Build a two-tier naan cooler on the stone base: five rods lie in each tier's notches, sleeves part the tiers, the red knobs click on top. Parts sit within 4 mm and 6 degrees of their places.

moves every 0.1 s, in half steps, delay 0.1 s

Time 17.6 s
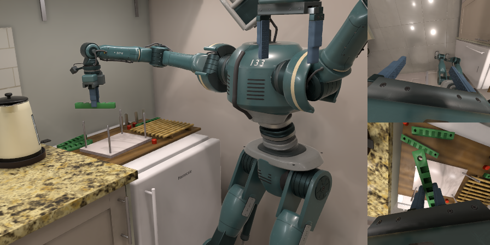C516 R406587631500600500521500598021e469543669 L545526436500600500444500583110e607493474

R503510457500538500500
R502514455498538501500
R504524459498538501500
R503532463500534500500
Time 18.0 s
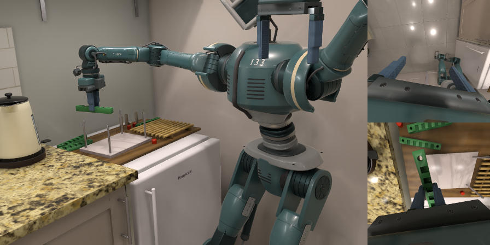C516 R407592621500600500550500586021e467542666 L545526436500600500444500583110e607493474

R502536474500522500500
R500532487500510500500
R499520498
hold
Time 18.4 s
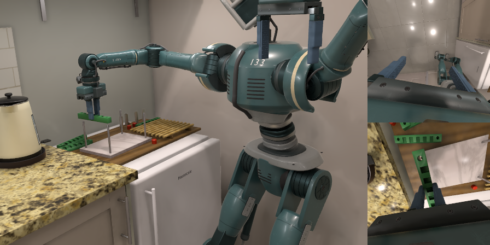C516 R407597618500600500556500583021e465543665 L545526436500600500444500583110e607493474

hold
hold
R502506499
R502512499499502498500
R502516499
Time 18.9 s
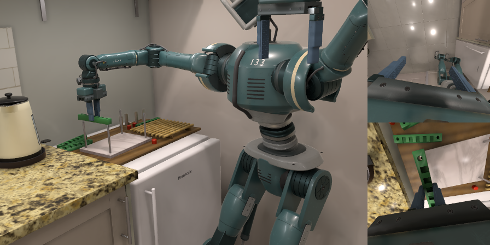C516 R407599618500600500557500582021e465544665 L545526436500600500444500583110e607493474

R502518499
R502522499
R500528500
R498542501
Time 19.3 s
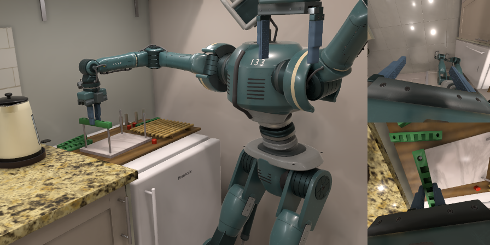C516 R407603618501600500557500582021e465545665 L545526436500600500444500583110e607493474

R500558500
R499566498
R499566498
R498562501
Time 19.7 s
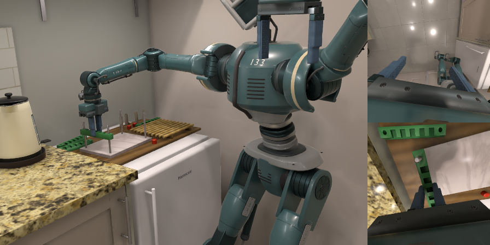C516 R407618618501600500557499582021e464548664 L545526436500600500444500583110e607493474

R500558500e495504491
R500546500
R500528500
R500516500
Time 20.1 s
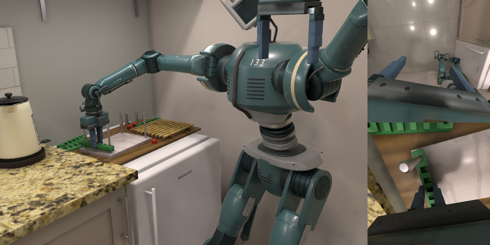C516 R407626618500600500557500582021e463549662 L545526436500600500444500583110e607493474

R500508500500500500510
R499502498500500500509
hold
R500500500
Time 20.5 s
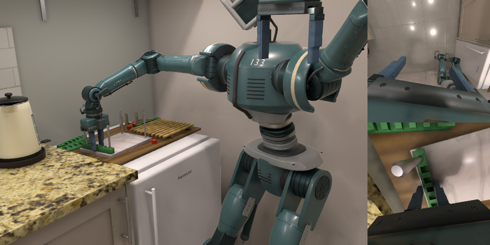C516 R407627618500600500557500582030e463549662 L545526436500600500444500583110e607493474

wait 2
R500482500
R501460502500498500500
R504432513501492502500
R512418530501486504497
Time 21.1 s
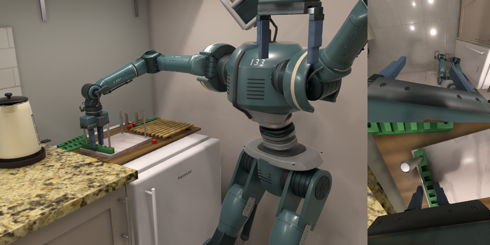C516 R407622618500600500556500583030e465548664 L545526436500600500444500583110e607493474

R518422551504476505500
R526438567504468505500
R529452577504464507500
R528462579502462508500
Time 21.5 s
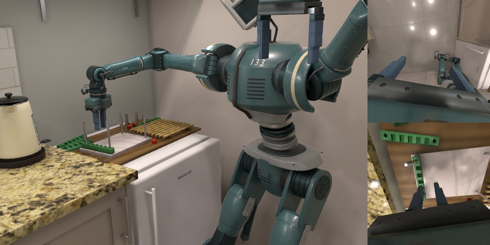C516 R412606630496600502539500592027e475549676 L545526436500600500444500583110e607493474

R528470579502462508500
R529476577502462508500
R529482577502462508500
R529484577501462508500e565540532
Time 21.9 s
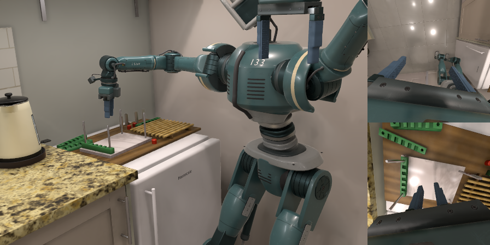C516 R418600646489599501512500599027e489555685 L545526436500600500444500583110e607493474

R529488577501462508500e565542527
R528492575501462508500
R529494577501462508500
R528496575499462509500
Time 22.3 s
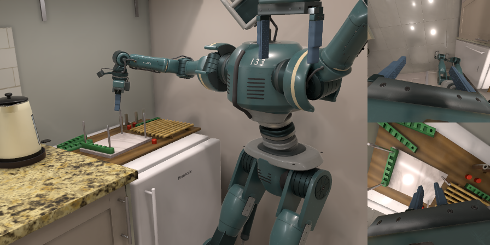C516 R425598665482598497481500598027e503563690 L545526436500600500444500583110e607493473

R531500576498462507500
R530504574498460507500
R530510574496460508500e545524504
R528516575496462508500e540526502
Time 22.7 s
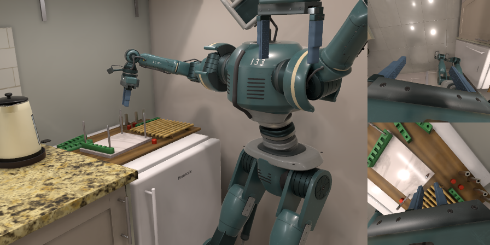C516 R431598679479597490457500590027e514567692 L545526436500600500444500583110e607493473

R530522574496462508500e536520501
R530530574496462508500e532512500
R530544574496462506500e525512498
R528558569496464506500e516514497
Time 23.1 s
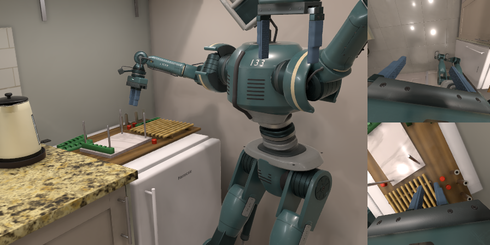C516 R437603695478595480434500575027e521571692 L545525436500600500444500583110e607493474

R523572553496472506500e510516497
R517580539497480503500e504520494
R509566522499488503500
R502544508
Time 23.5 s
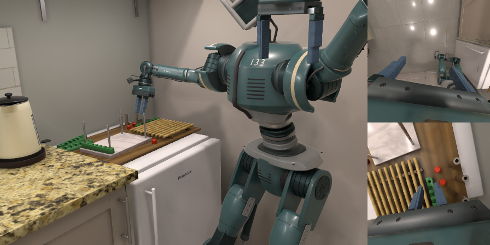C516 R442619705480594473421501562027e522575691 L545526436500600500444500583110e607493474

R501520502
R500506500
hold
hold
R500510500
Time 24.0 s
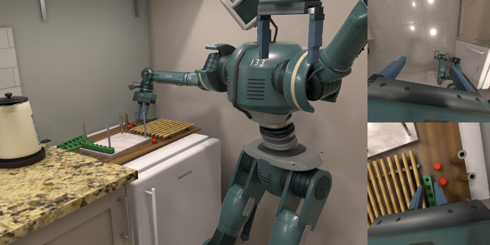C516 R442623705479594473421500561027e522575691 L545526436500600500444500583110e607493474

R500522500501500497500
R500522500
R497516499500500500500
R498510501
